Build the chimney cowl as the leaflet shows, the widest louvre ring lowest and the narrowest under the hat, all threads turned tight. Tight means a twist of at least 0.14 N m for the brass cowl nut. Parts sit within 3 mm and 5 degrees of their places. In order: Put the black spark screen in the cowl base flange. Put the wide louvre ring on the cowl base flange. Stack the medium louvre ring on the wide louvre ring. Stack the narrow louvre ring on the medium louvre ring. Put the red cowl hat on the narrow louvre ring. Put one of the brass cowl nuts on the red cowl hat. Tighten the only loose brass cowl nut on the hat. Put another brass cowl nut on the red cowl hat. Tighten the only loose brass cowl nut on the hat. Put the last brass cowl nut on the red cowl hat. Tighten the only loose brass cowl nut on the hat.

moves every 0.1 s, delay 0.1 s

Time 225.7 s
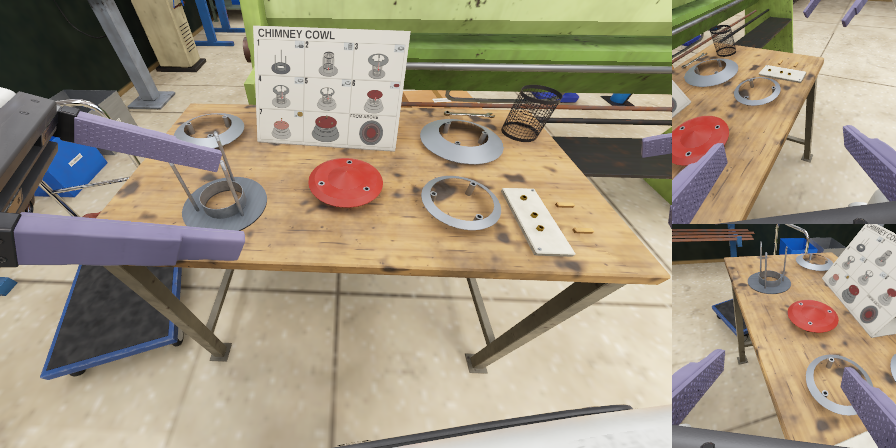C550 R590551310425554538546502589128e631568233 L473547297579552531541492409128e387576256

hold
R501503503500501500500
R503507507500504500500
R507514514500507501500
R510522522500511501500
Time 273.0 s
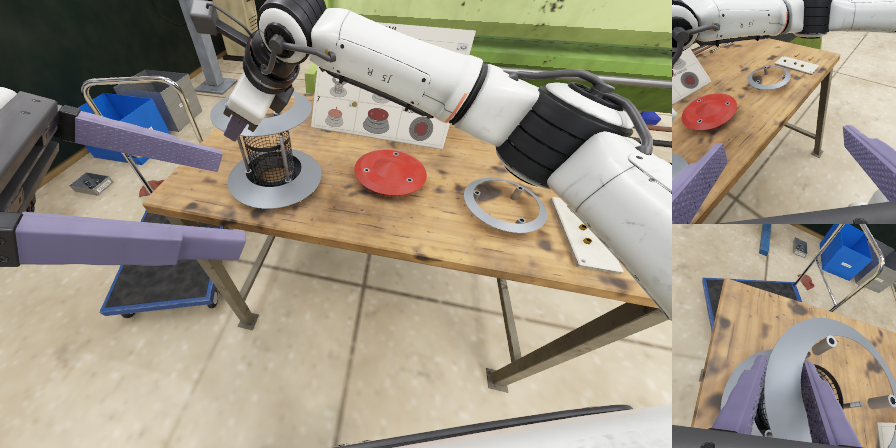C550 R451569369445571545529466589038e555539311 L474547297579552531541492409128e387576256

hold
R500498501
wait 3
R499501500
R499503500
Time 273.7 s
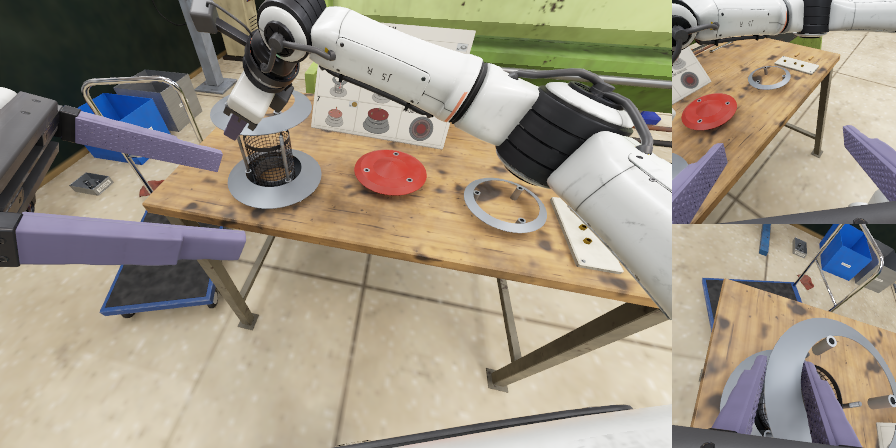C550 R451569370445571545529466589038e555539311 L474547297579552531541492409128e387576256

R500505500
R500507499501499499500
R500508499
R500507500
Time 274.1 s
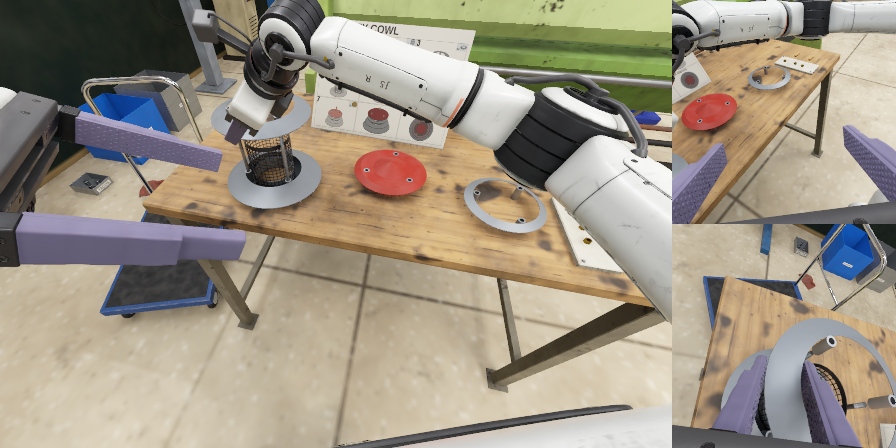C550 R451572369446571544528466590038e555540310 L474547297579552531541492409128e387576256

R500505500
R500504500
R500505500
R500508500
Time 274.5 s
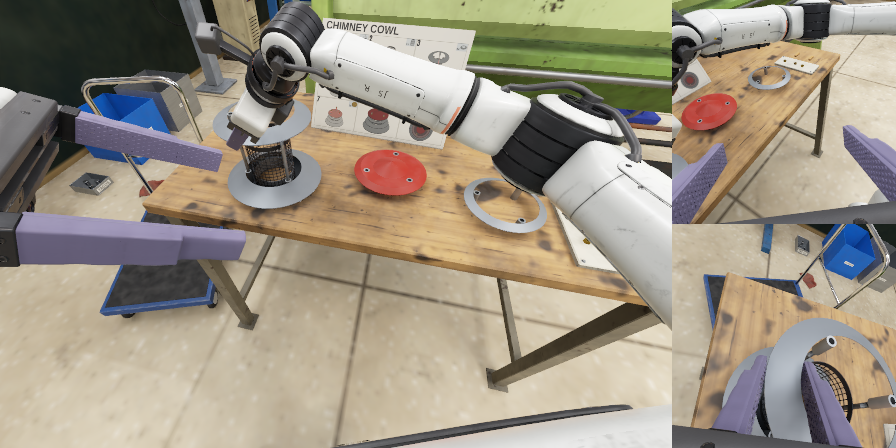C550 R451575369446571544528465590038e555541310 L474547297579552531541492409128e387576256

R500512500
R500517500
R501520500
R501522500
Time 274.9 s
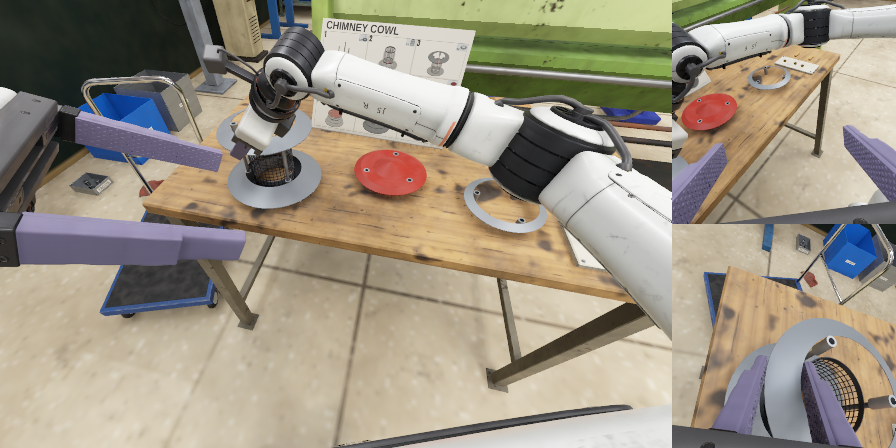C550 R451582369446571544528465590038e556545310 L474547297579552531541492409128e387576256

R500523500
R500523500
R500523500
R501522500
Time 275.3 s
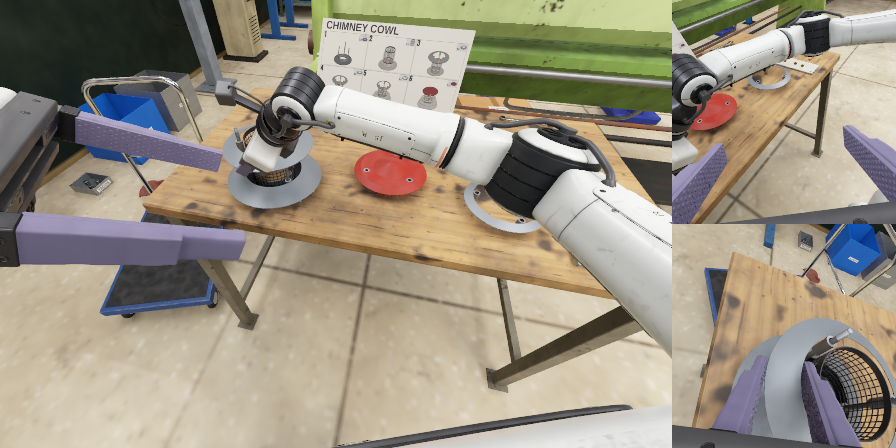C550 R450593370446571545528465590038e556551309 L474547297579552531541492409128e387576256

R500521500
R501520500
R500515500
R500511500
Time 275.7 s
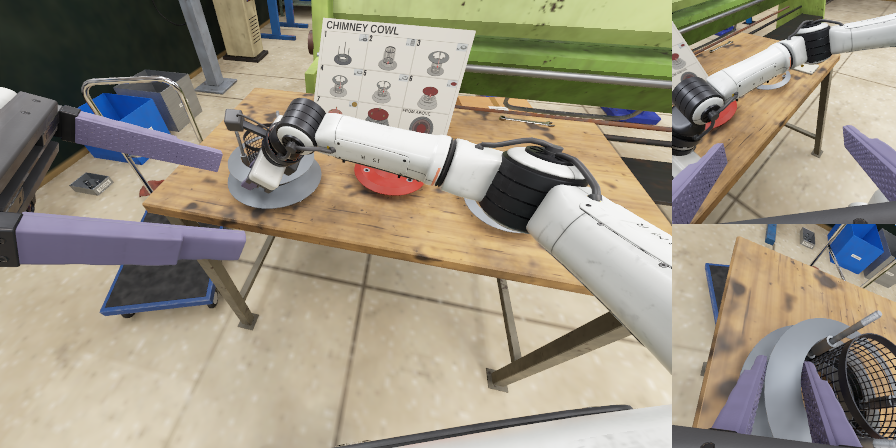C550 R451602369445571544528466590038e556555308 L474547297579552531541492409128e387576256

R500506500
R500503500
hold
hold
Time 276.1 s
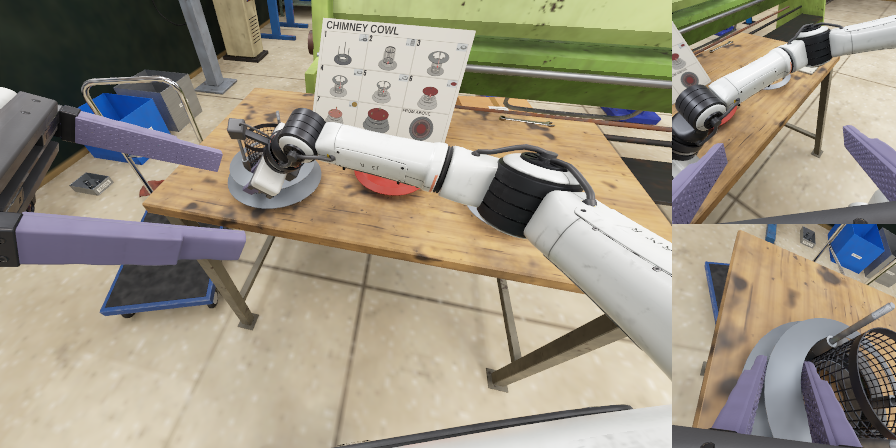C550 R450604370445571545528465589038e556556308 L474547297579552531541492409128e387576256

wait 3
R500500499
R500501499
hold
hold
R500501500499500500510
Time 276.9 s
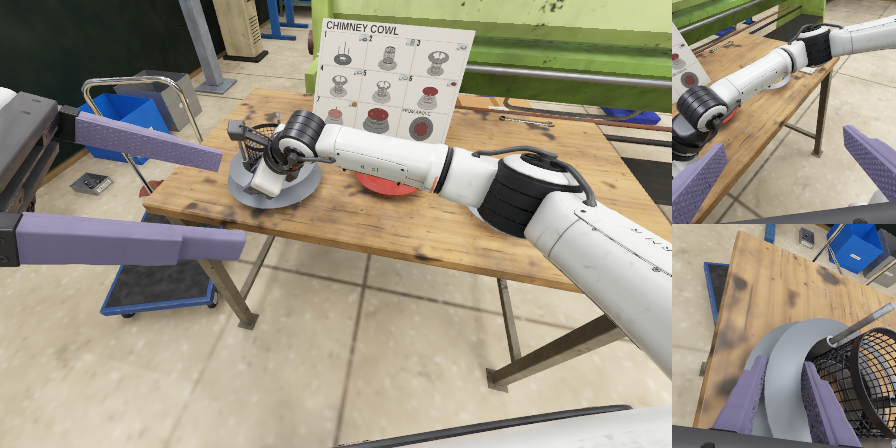C550 R450604369445571545528465589038e556556308 L474547297579552531541492409128e387576256

R500501500499500500505
hold
hold
R501499499
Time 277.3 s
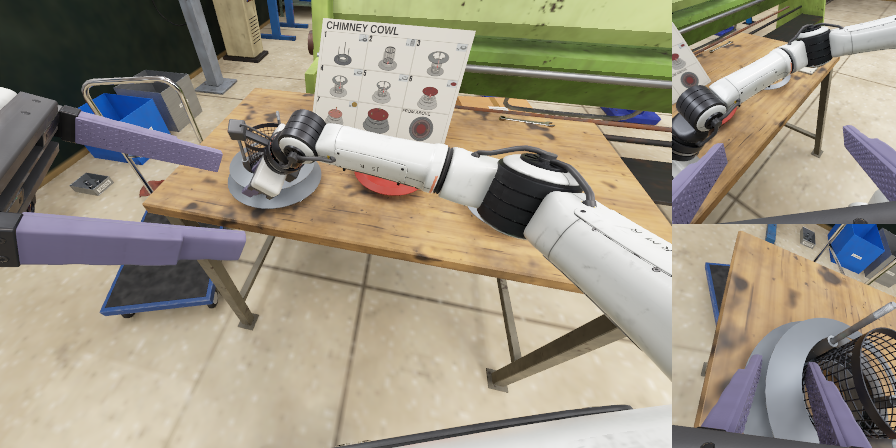C550 R450604369445571545528466590043e556557308 L474547297579552531541492409128e387576256

R503496497
R506492495
R510487492
R512483489
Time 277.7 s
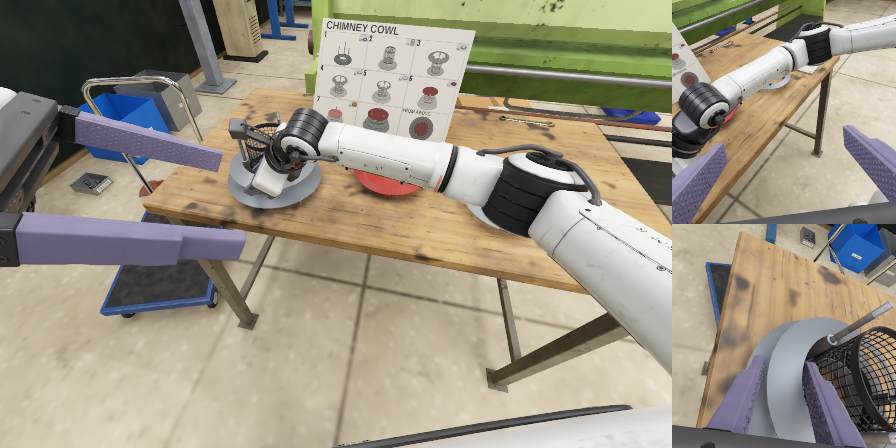C550 R452602368445571545528466590043e560555308 L474547297579552531541492409128e387576256

R513480488
R511478486
R507476483
R508477482
